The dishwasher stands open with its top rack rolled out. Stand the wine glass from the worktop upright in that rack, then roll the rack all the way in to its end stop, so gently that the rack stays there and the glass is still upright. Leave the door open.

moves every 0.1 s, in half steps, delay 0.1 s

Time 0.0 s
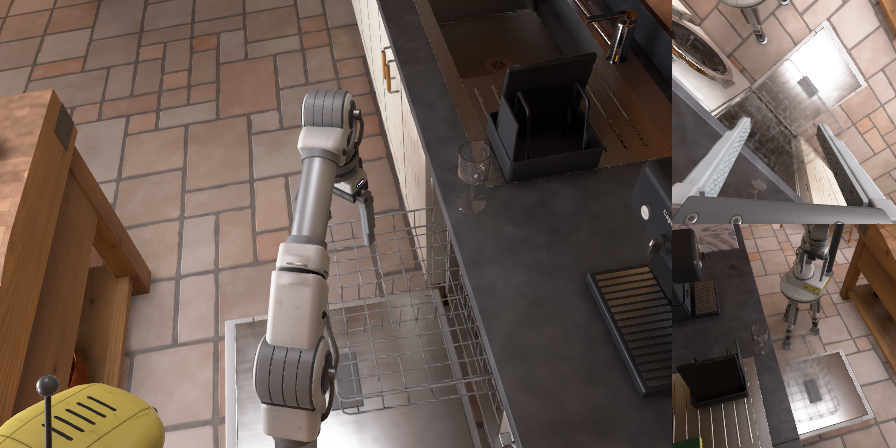C549 R482696417500600500422500562080e466669342

hold
R505500503501500498500
R510502510503502495500
R521506522507506493500
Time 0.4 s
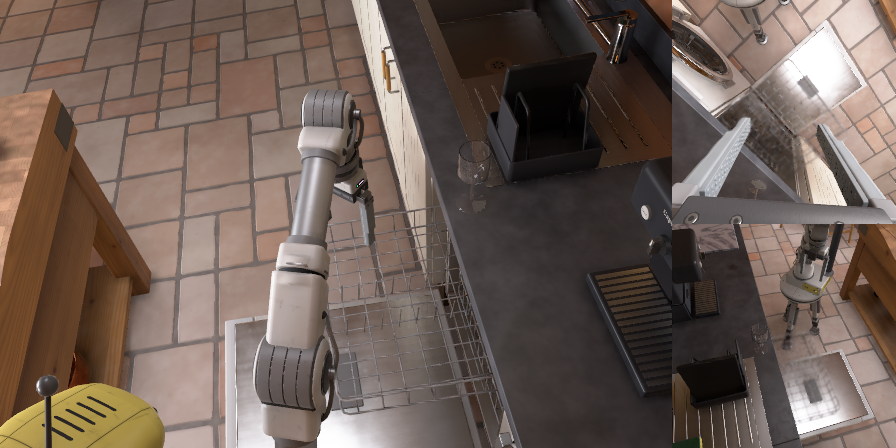C549 R482696417500600500422500562080e466669342

R533508533511508488500
R550510547515510481500
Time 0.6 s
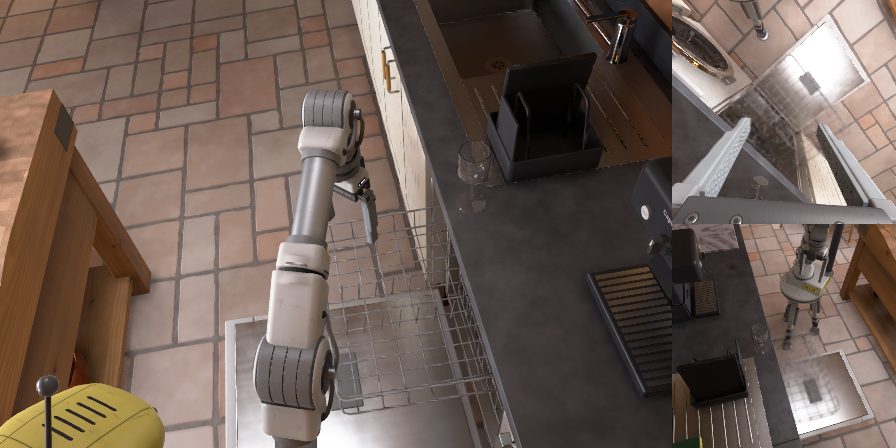C549 R484696419503600502423501564080e466669342

R561512559519512476500
R569514566521514476500
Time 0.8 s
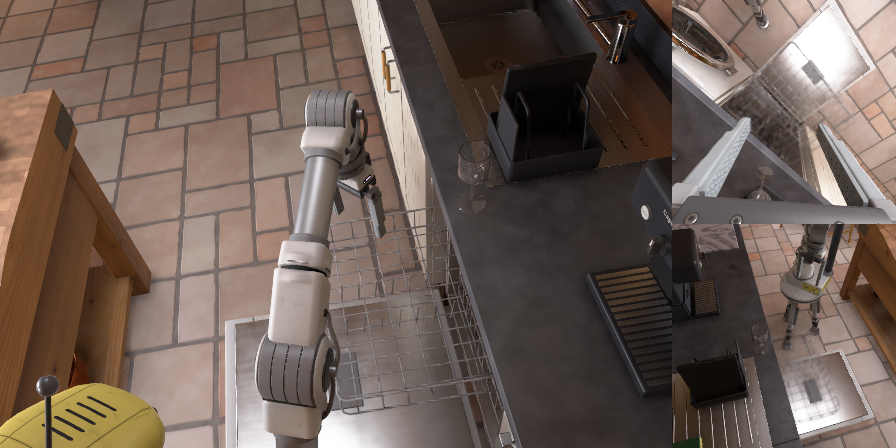C549 R488697423508599507425502566080e466670343

R571514566523514474500
R571514566524514473500
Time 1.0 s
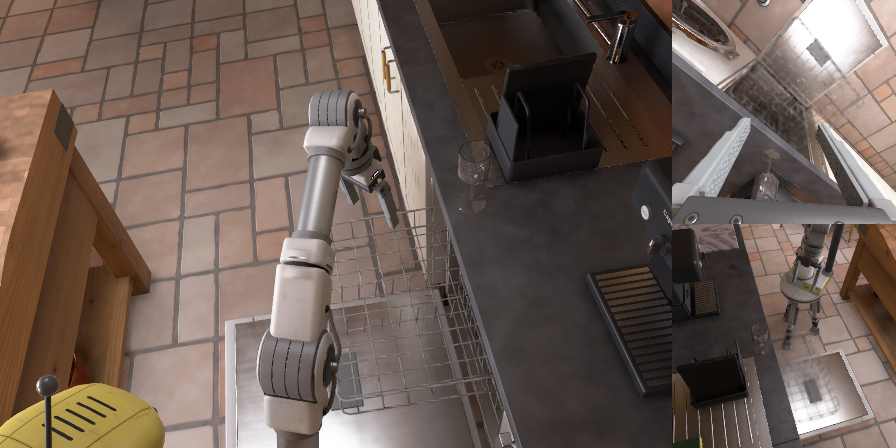C549 R497699432519597515429503571080e467672346

R571514566524514473500
R573514567524516473500
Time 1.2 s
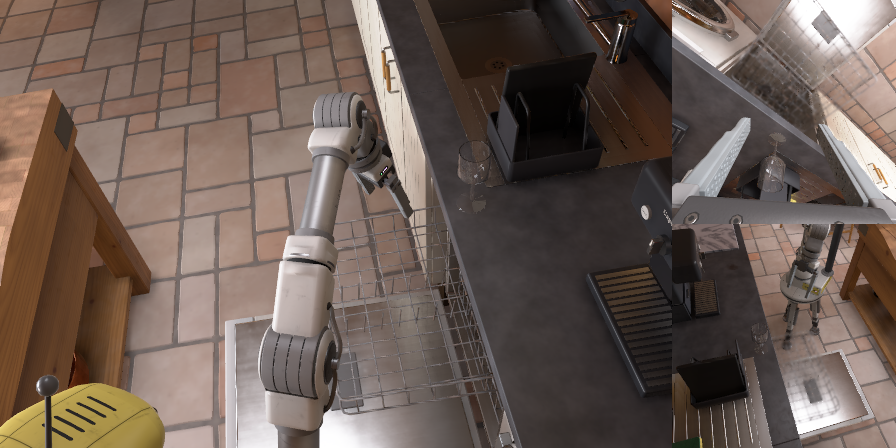C549 R502700436526595519432504573080e467672347

R573512567523516474500
R570510567524514473500
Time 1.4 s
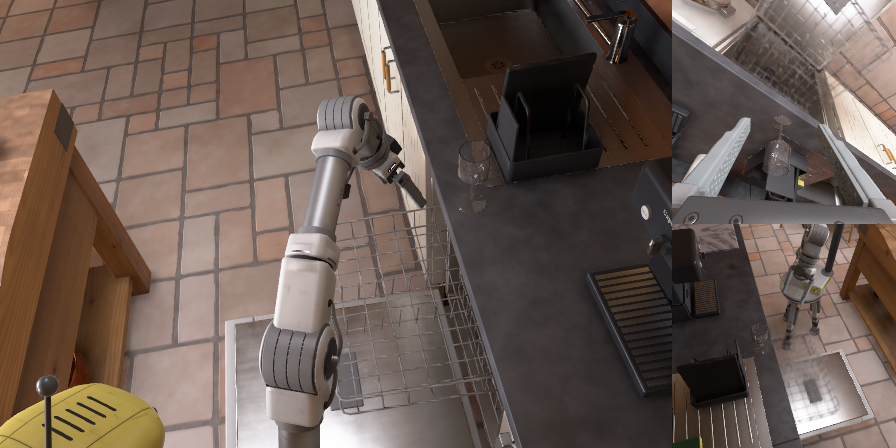C549 R511702445538589526438504578080e467674351

R570510565524514473500
R564510559521514476500
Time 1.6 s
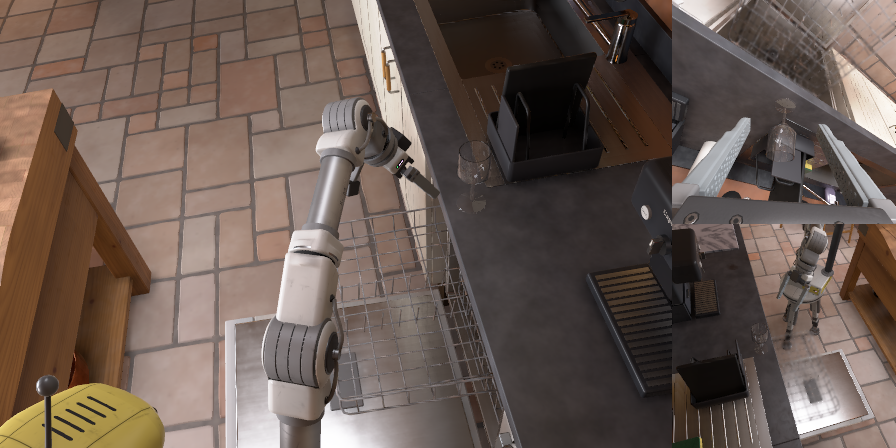C549 R518703451547583531442503581080e467676354

R557510551519512479500
R543506539514508483500
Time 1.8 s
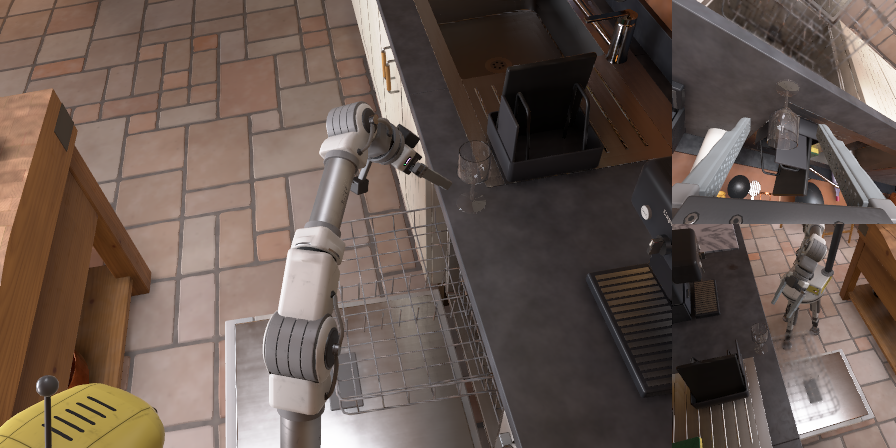C549 R522704456553578533445502584080e467677355

R526502525511506488500
R515502513
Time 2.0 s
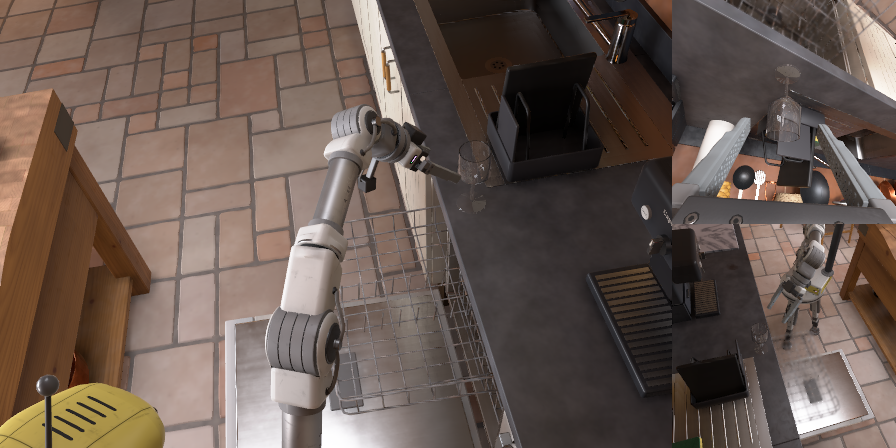C549 R528704460559572535448501586080e467679359

R507500505
hold
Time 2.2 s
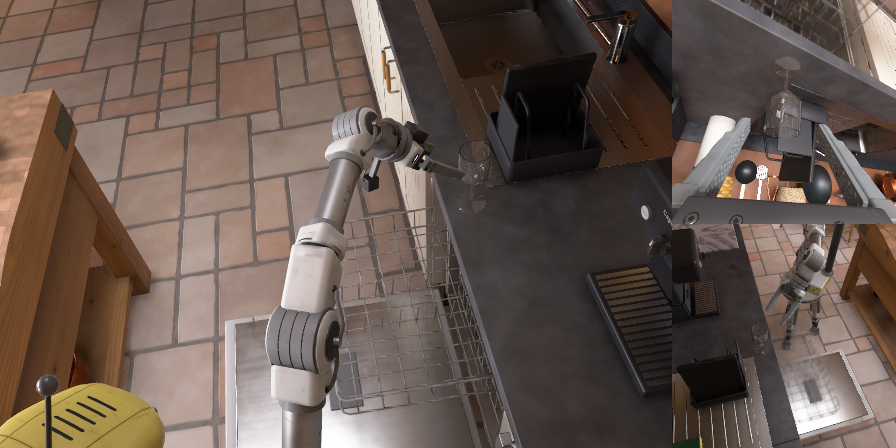C549 R529705462561571536449500586080e467680359

hold
R502502501
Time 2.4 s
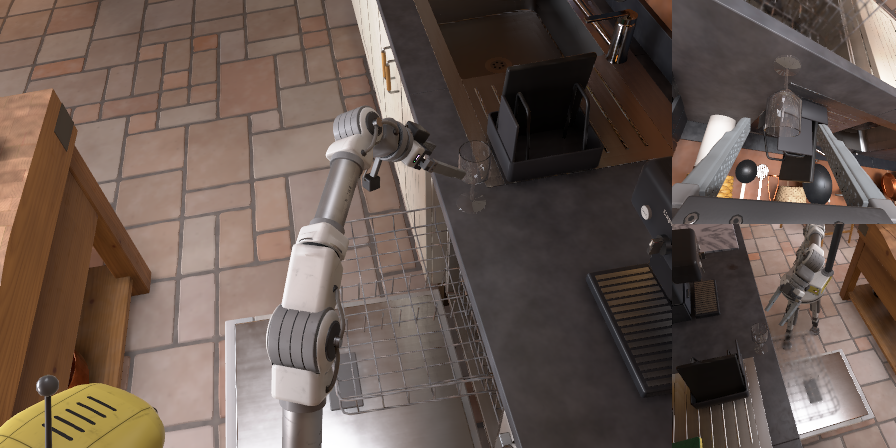C549 R529704462561571536449500586080e467680359

R507508505
R514516507
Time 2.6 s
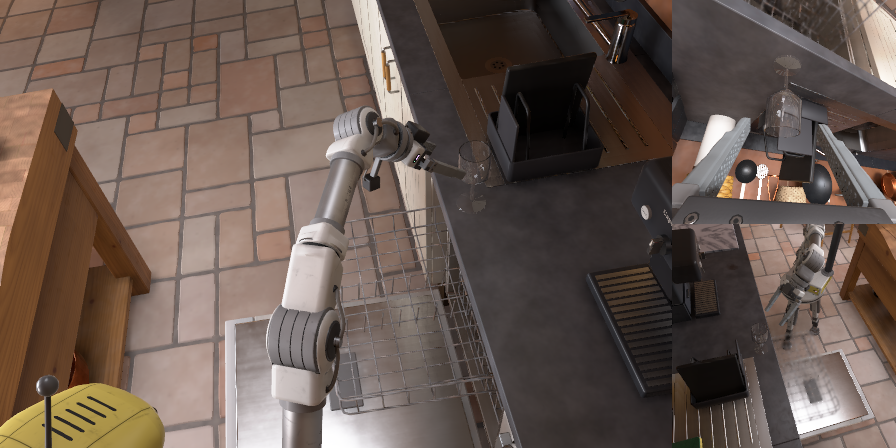C549 R529705462561571536449500586080e467680359

R526532515
R537544520
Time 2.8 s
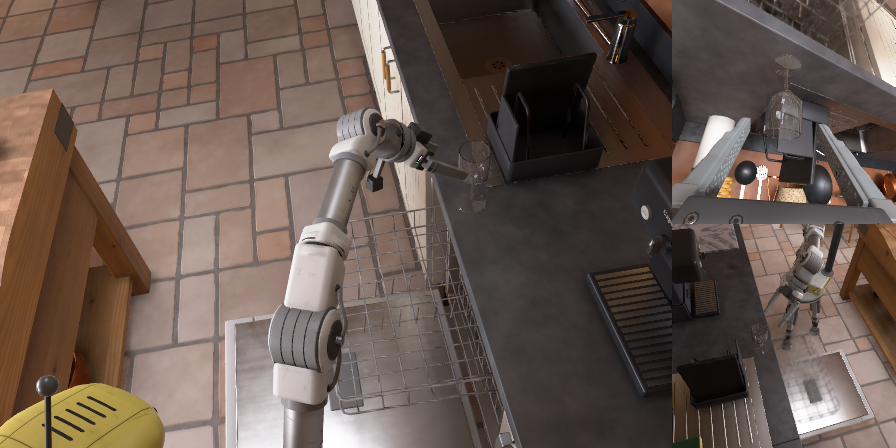C549 R531706463561571536449500586080e468680360

R544554525
R545554526
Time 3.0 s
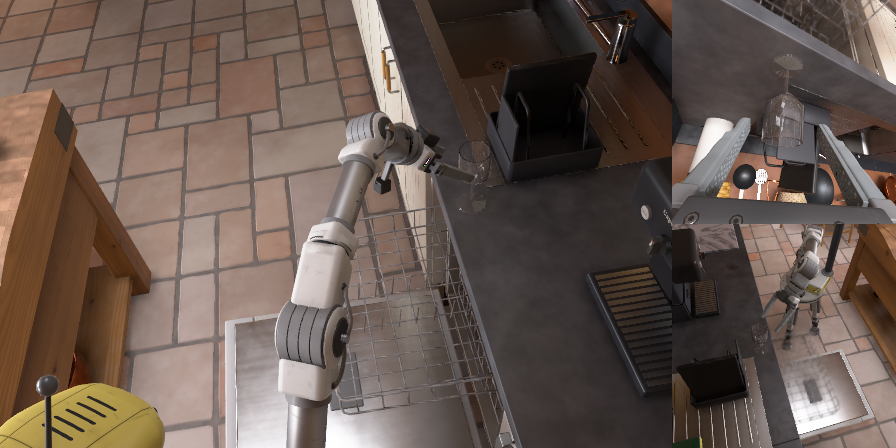C549 R535711465561571536449500586080e469682362

R545554526
R544550525
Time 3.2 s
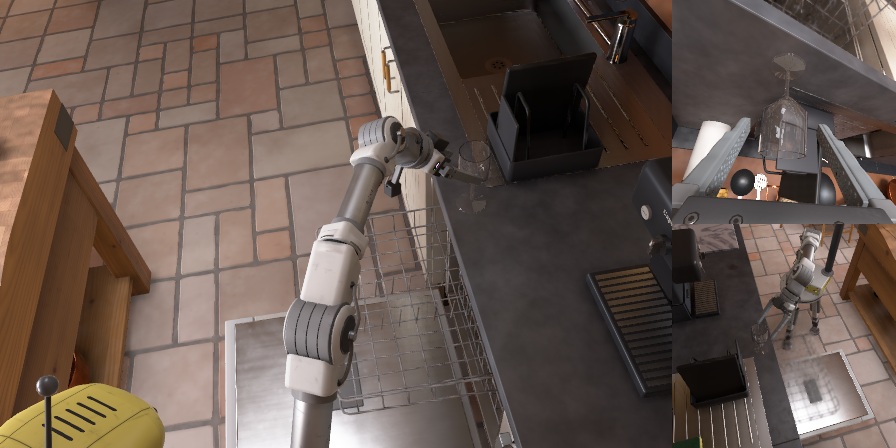C549 R539717468561571536449500586080e472685365

R539542522
R529534518
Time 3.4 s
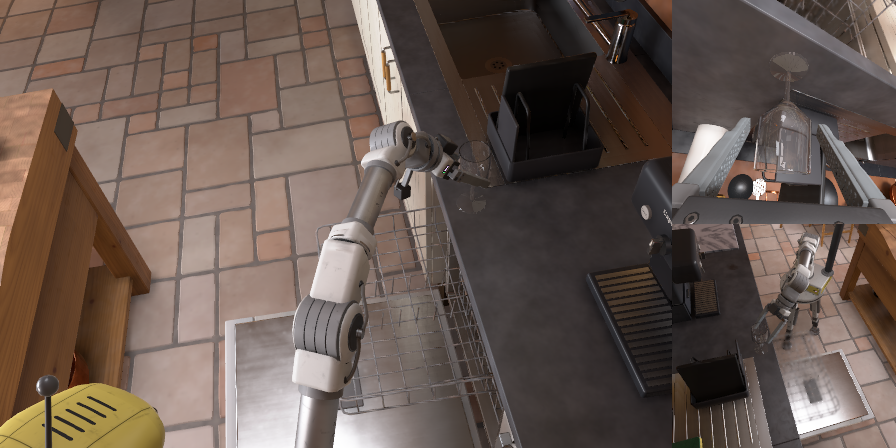C549 R544723471561571536449500586080e476691369

R521524512
R513516506
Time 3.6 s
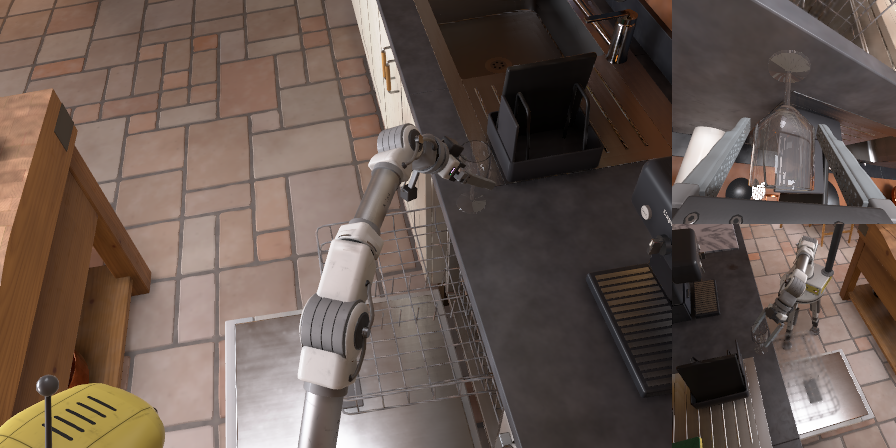C549 R546725472561571536449500586080e477693370

R505506503
hold
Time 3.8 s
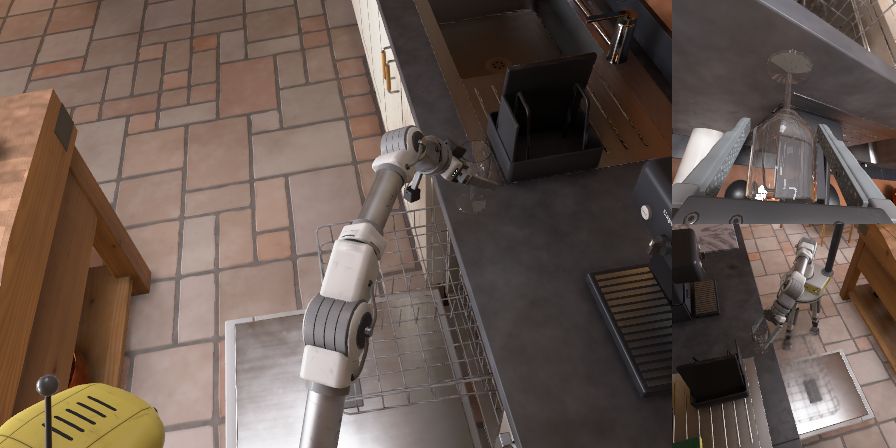C549 R547726472561571536449500586080e477693371

hold
R500500500500500500496
hold
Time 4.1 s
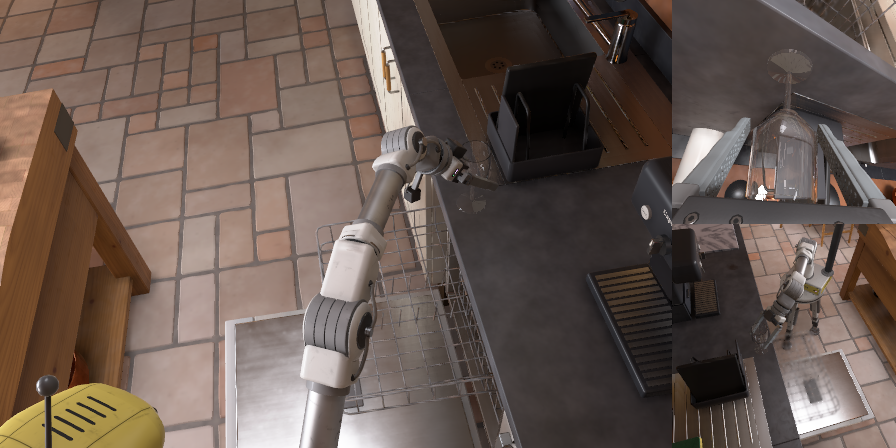C549 R547726472561571536449500586080e477693371

R500500500500500500496
R500500500500500500496
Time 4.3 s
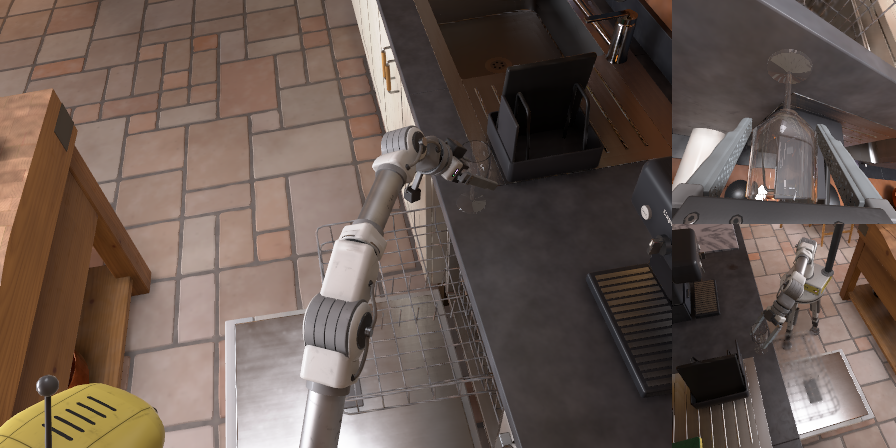C549 R547726472561571536449500586076e477693371

hold
R500500500500500500496
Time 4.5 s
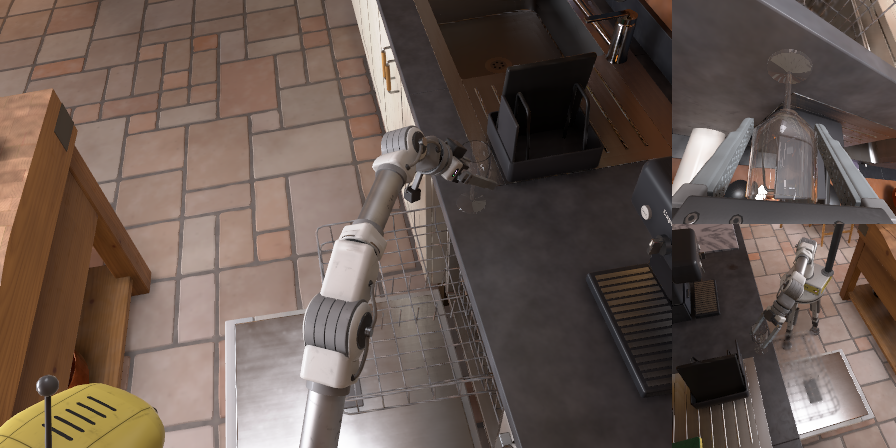C549 R547726472561571536449500586072e477693371

hold
R500500500500500500496
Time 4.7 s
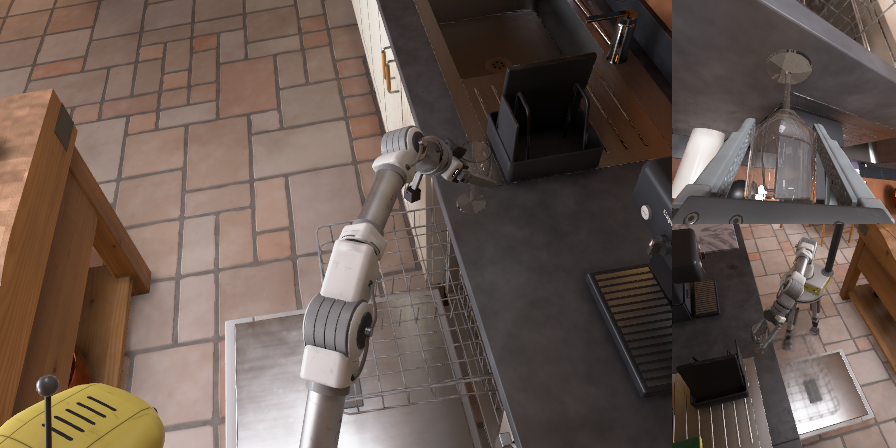C549 R547726472561571536449500586068e477693371

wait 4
R498494499
R497486498
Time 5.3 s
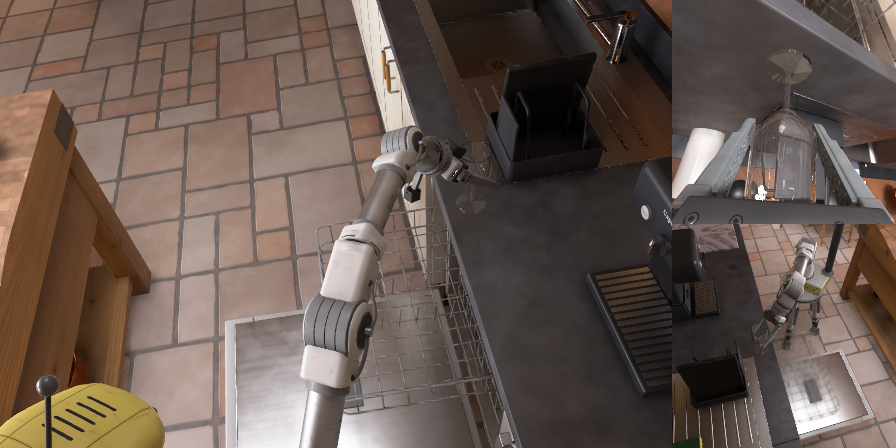C549 R547726472561571536449500586067e477693371

R492474494
R484466489
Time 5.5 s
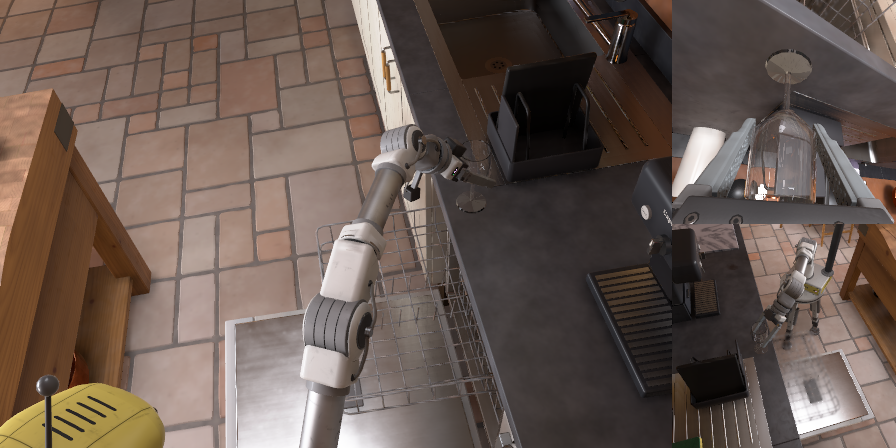C549 R546724472561571536449500586067e477693370

R467462477500502500500
R452462467498506499500
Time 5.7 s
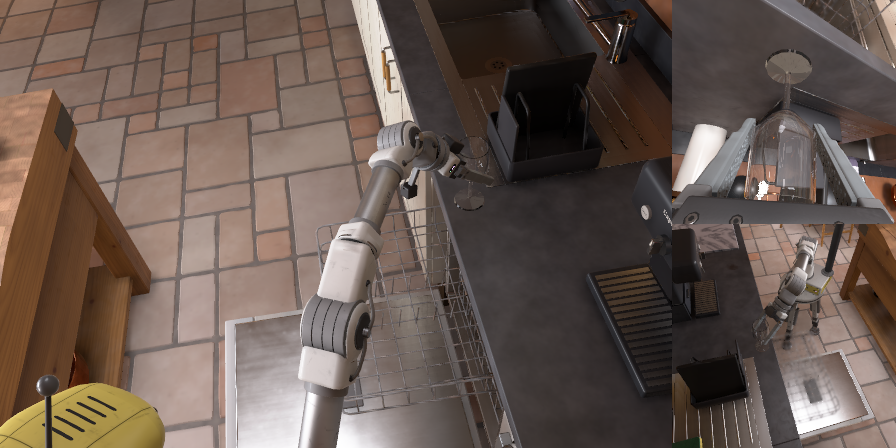C549 R545721471561571536449500586067e477692370

R436468456498508499500
R424478445500510500500
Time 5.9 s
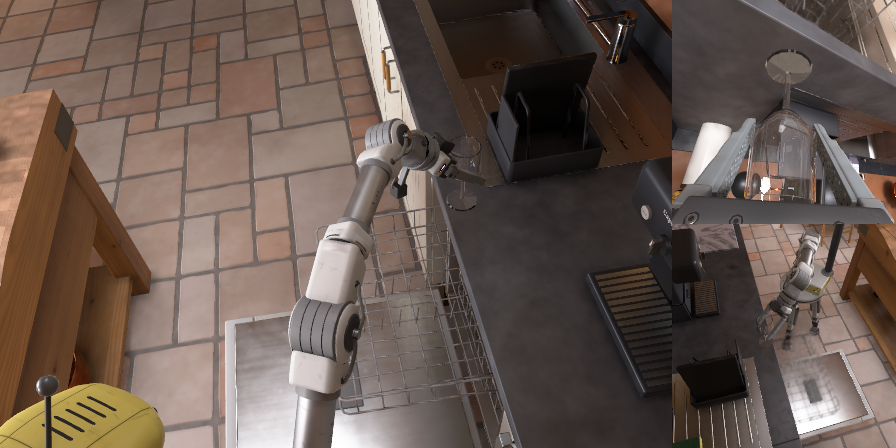C549 R540717467562571535451500587067e473688367

R412490437500510500500
R409500435500512500500
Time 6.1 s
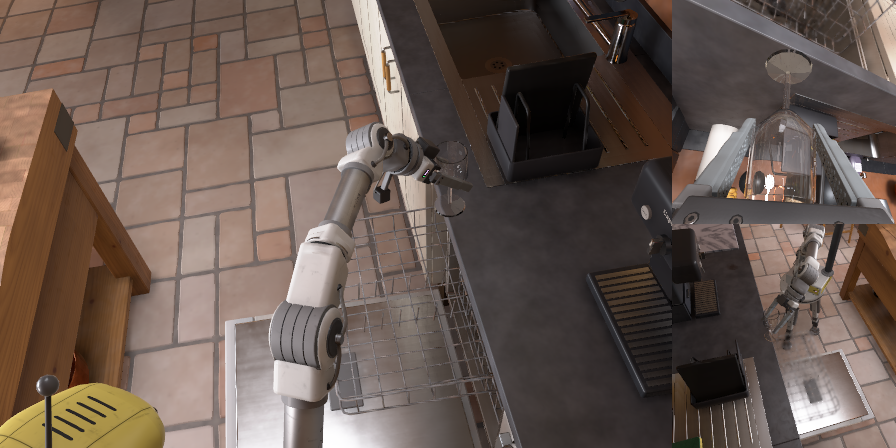C549 R530716460563570532455500589067e465678358

R414518441500512500500
R422534447499512502500
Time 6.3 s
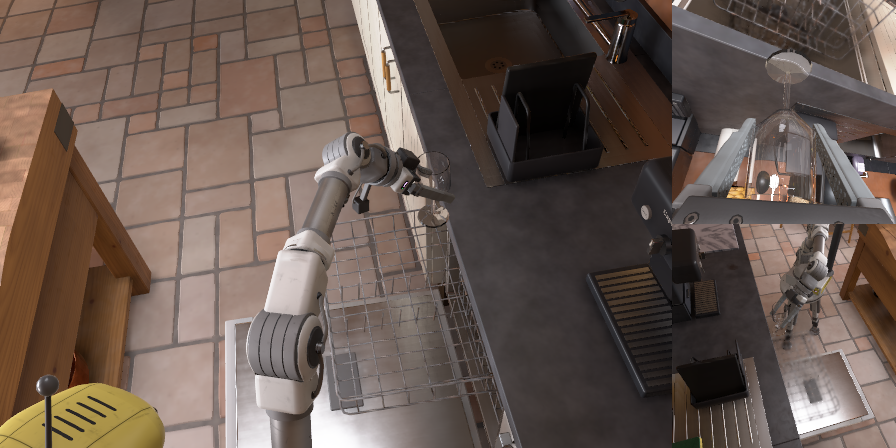C549 R521717454565570530458500591067e459674352

R432558458499512502500
R443576466497514501500
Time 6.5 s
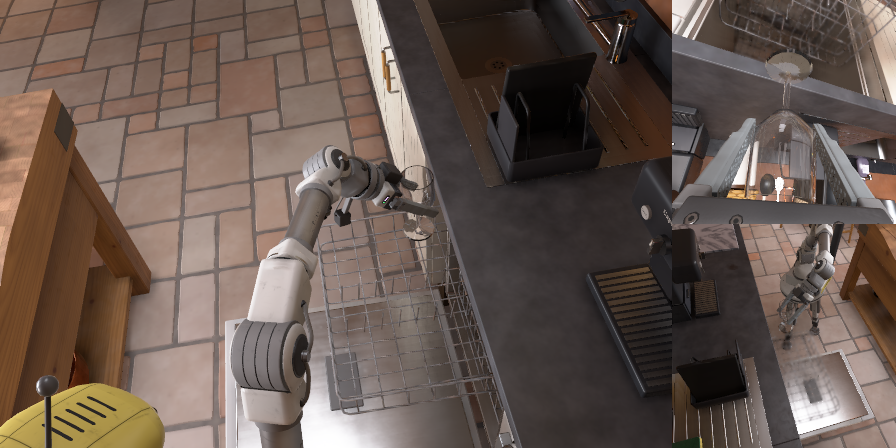C549 R516720450565570528461500592067e457673349

R452594474498512499500
R459604482500512500500
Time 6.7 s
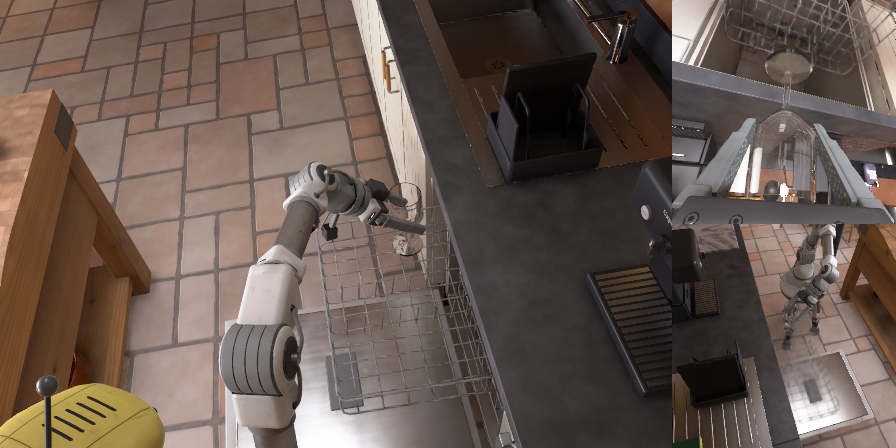C549 R509731446567570524466500594067e453672348

R464610485500512500500
R472612488499512502500
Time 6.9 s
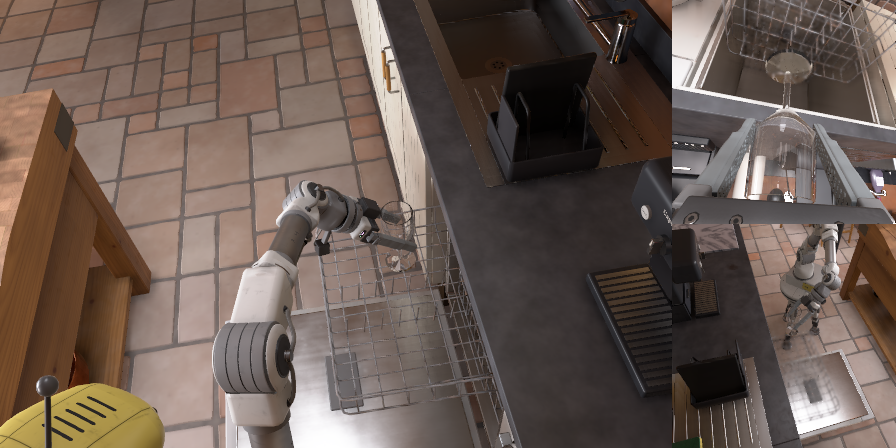C549 R506739445568570522469500595067e452672348

R481614489499512502500
R488614492500512500500
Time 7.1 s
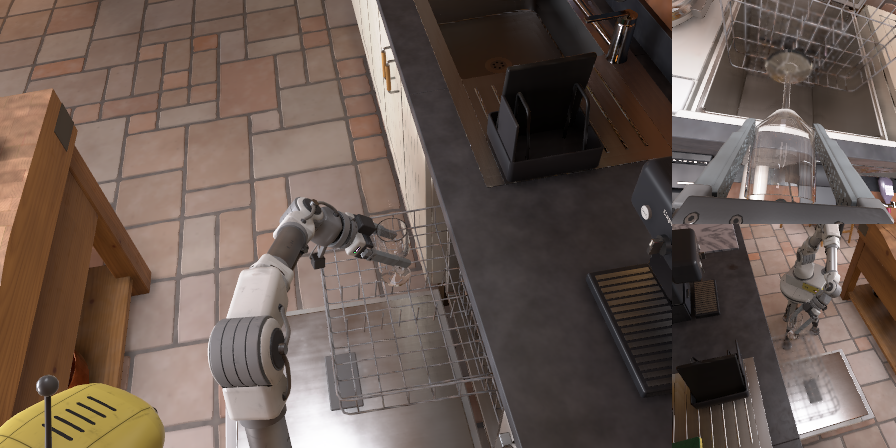C549 R504753444569570518474500597067e448676354

R493616495500512500500
R497618498500510500500
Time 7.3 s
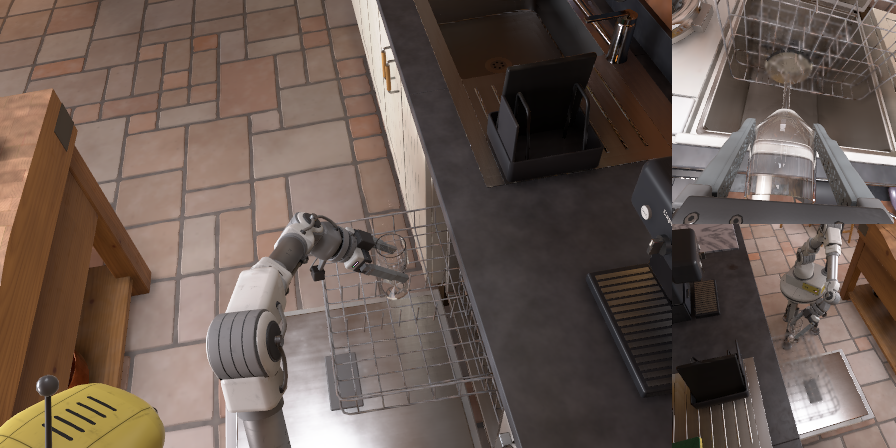C549 R503762443569570516477500597067e447678356

R501618498500510500500
R501616498500510500500
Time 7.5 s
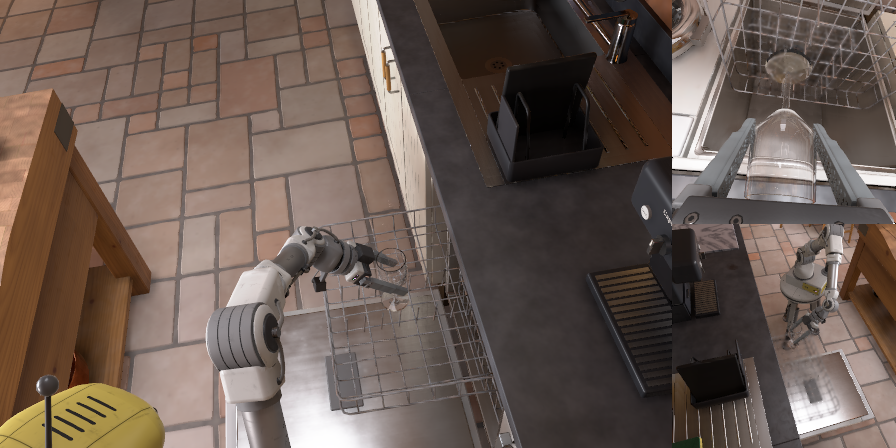C549 R503773443570570513481501598067e445682362

R499616497500510500500
R499614497500508500500
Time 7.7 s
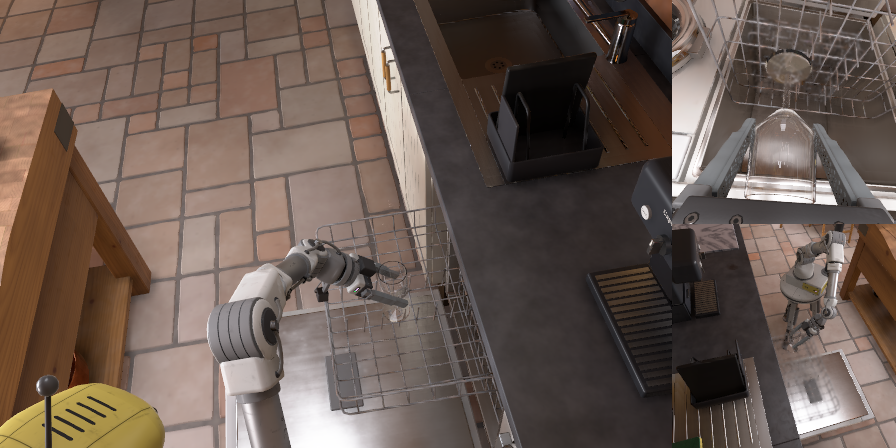C549 R503788443571570510485501599067e442691370

R498610499500506500500
R499604502501504503500
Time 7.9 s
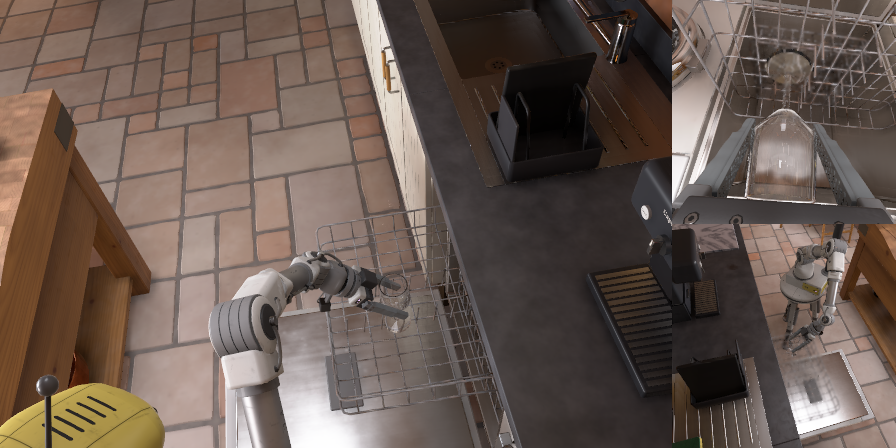C549 R503799443571570508487501599067e441698375

R497594501e498558538
R499584497e497552532
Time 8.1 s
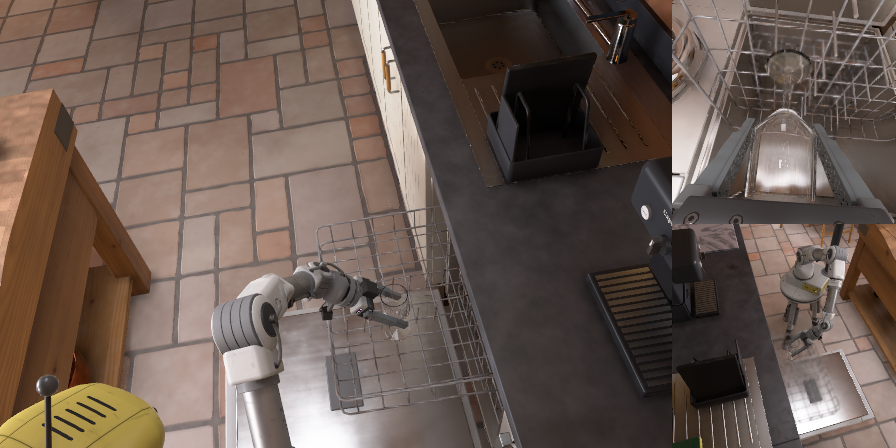C549 R503809443570571508489501599067e440704379

R498564499500500500500e496544524
R500546500e495534518
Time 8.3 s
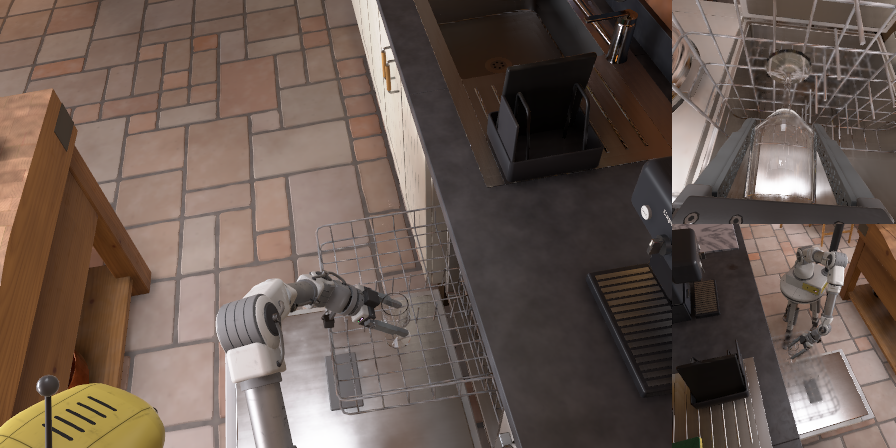C549 R503815442570571508489501599067e440706381

R500528500
R500516500
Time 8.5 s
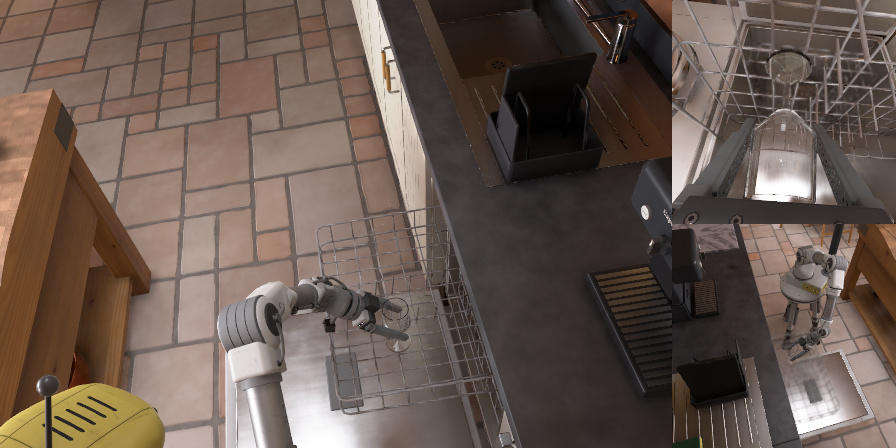C549 R503819442571571508489501599067e439711383

R500506500
hold
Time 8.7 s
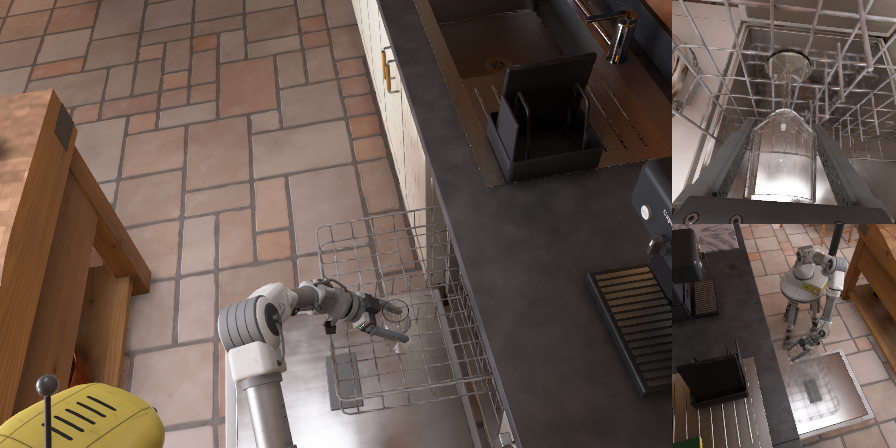C549 R503820443570571508489501599067e439712384

hold
R500500500
R500504500
R500508500
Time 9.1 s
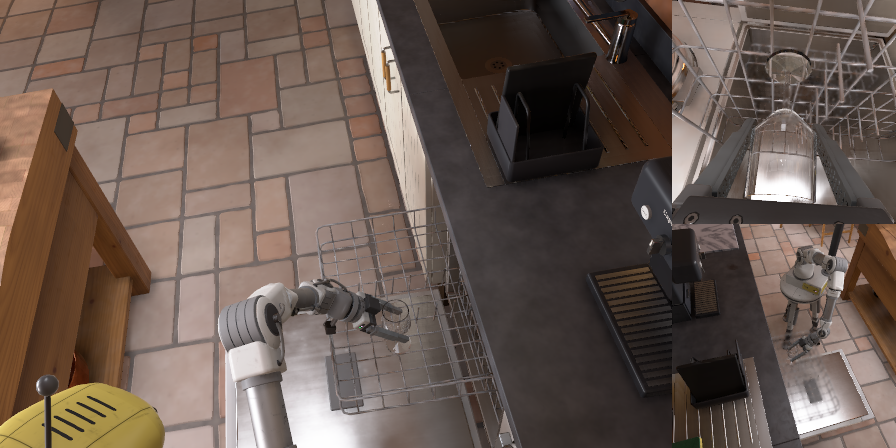C549 R503820443570571508489501599067e439712384

R500512500
R500512500
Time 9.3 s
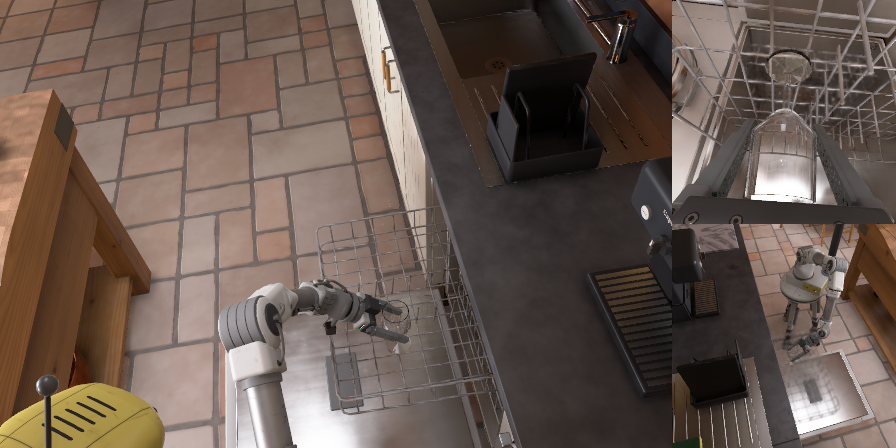C549 R503821442570571508489501599067e439713384

R500512500
R500512500
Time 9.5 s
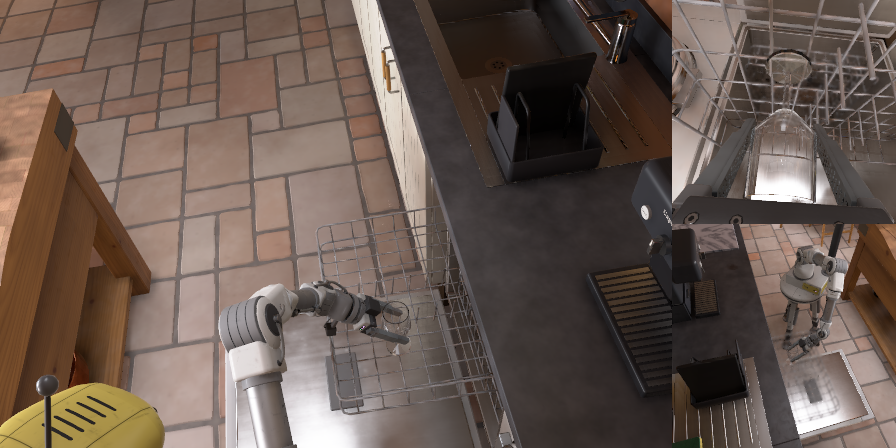C549 R503823442570571508489501599067e439714384

R500512500
R500500500
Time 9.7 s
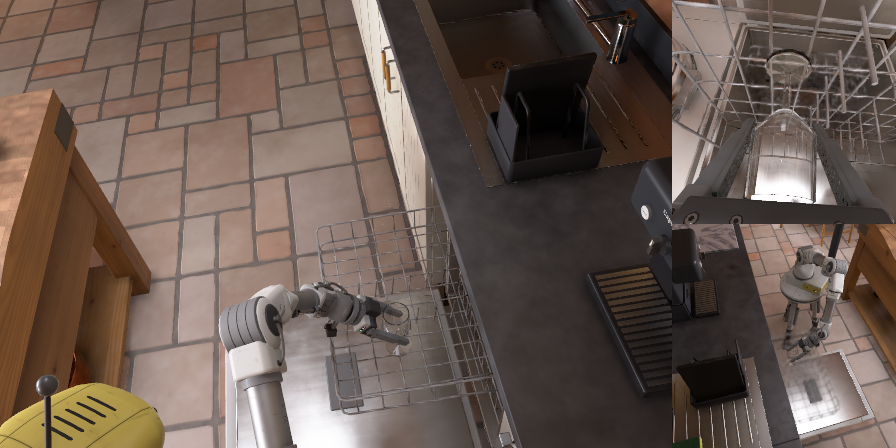C549 R503823442571570508489500599067e439714385

hold
hold
